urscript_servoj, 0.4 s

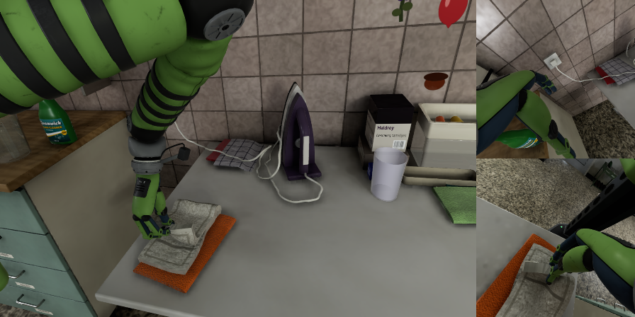R joints 57 56 44 126 106 -63 56, 400 -339 825, 26 -4 -97, -96 12 -26, 4, tips 15 26 147, 23 44 143, 6 45 143. L joints -41 40 -16 100 -56 28 72, 654 -24 1116, 0 0 -100, -100 0 0, 118, tips 15 27 141, 23 -110 144, 6 -110 144. Torso joints 583. Camera -40 -685 1290, 82 28 -49, 26 -96 -10
servoj([1.0008, 0.9845, 0.7609, 2.1972, 1.8429, -1.0939, 0.9789]) # right
rq_move(247) # right
set_thumb([0.015, 0.026, 0.147]) # right
set_index([0.023, 0.044, 0.143]) # right
set_middle([0.006, 0.045, 0.143]) # right
servoj([-0.7205, 0.6907, -0.2818, 1.7378, -0.9768, 0.4879, 1.2486]) # left
rq_move(0) # left
set_thumb([0.015, 0.027, 0.141]) # left
set_index([0.023, -0.110, 0.144]) # left
set_middle([0.006, -0.110, 0.144]) # left
set_torso([0.583])

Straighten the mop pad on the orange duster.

servoj([1.0205, 1.0144, 0.7078, 2.2540, 1.7503, -1.0466, 1.0503]) # right
rq_move(255) # right
set_thumb([0.016, 0.037, 0.147]) # right
set_index([0.022, 0.040, 0.141]) # right
set_middle([0.006, 0.041, 0.141]) # right
servoj([-0.7197, 0.6888, -0.2799, 1.7367, -0.9749, 0.4905, 1.2456]) # left
set_torso([0.581])
